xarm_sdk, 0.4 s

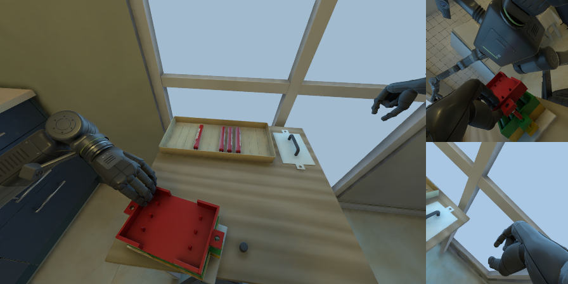R 556 -596 990, 0 1 -100, 100 1 0, 11, tips 15 28 125, 15 66 126, 6 44 74, -10 40 66, -21 39 60. L 333 151 916, -21 -37 -90, 56 71 -43, 0, tips 15 -40 123, 18 -55 125, 4 -52 124, -12 -49 121, -28 -51 109. Base. Head -3 35. Camera 160 -7 1272, 71 -5 -70, -6 -100 1
right.set_servo_cartesian([556.3, -596.4, 989.9, -179.9, -0.4, 90.6])
right.set_gripper_position(100)
right.move_thumb(14.8, 28.3, 124.5)
right.move_index(15.4, 65.5, 125.5)
right.move_middle(6.4, 43.7, 74.3)
right.move_ring(-9.8, 40.0, 65.9)
right.move_little(-21.5, 39.3, 59.7)
left.set_servo_cartesian([333.0, 151.4, 916.2, -154.7, 3.4, 143.5])
left.set_gripper_position(0)
left.move_thumb(15.4, -40.1, 122.8)
left.move_index(18.4, -55.1, 125.3)
left.move_middle(3.6, -52.2, 124.0)
left.move_ring(-12.4, -48.8, 121.4)
left.move_little(-27.9, -51.3, 109.3)
base.move(0.0, 0.0, 0.0)
head.move(-3.4, 35.2)

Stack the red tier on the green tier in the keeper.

right.set_servo_cartesian([556.5, -596.4, 989.8, -179.8, -0.4, 90.6])
right.set_gripper_position(94)
right.move_thumb(15.0, 28.4, 124.5)
right.move_index(15.3, 65.2, 125.5)
right.move_middle(6.4, 43.0, 73.8)
right.move_ring(-9.9, 39.9, 65.8)
right.move_little(-21.4, 39.4, 59.5)
left.set_servo_cartesian([333.1, 151.3, 908.9, -154.6, 3.4, 143.5])
left.move_thumb(14.4, -65.1, 110.8)
left.move_index(19.9, -33.7, 114.6)
left.move_middle(4.5, -44.5, 120.0)
left.move_ring(-12.0, -45.1, 120.0)
left.move_little(-27.8, -51.3, 109.3)
head.move(-3.3, 35.1)
